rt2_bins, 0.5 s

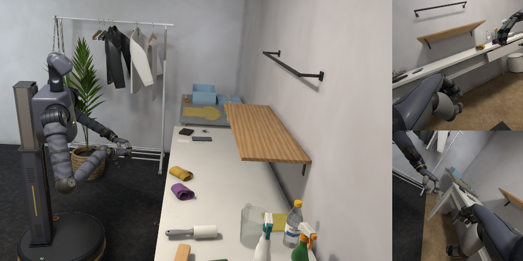R 391 -33 132, 25 32 -91, 56 72 41, 65, tips 15 7 124, 21 87 125, 4 87 125, -13 87 122, -27 90 109. L 409 238 55, 28 -50 -82, -85 26 -45, 10, tips 11 -34 123, 21 -59 126, 3 -59 125, -13 -59 122, -27 -61 109. Base. Camera 442 -1902 1042, 19 92 -35, 98 -18 6

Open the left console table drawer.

0 141 107 138 126 131 121 70 128 127 128 128 130 128 128 130 128 128 130 128 128 129 128 156 127 128 87 149 170 216 129 130 129 128 126 128 128 126 128 128 126 128 128 125 128 128 128 128
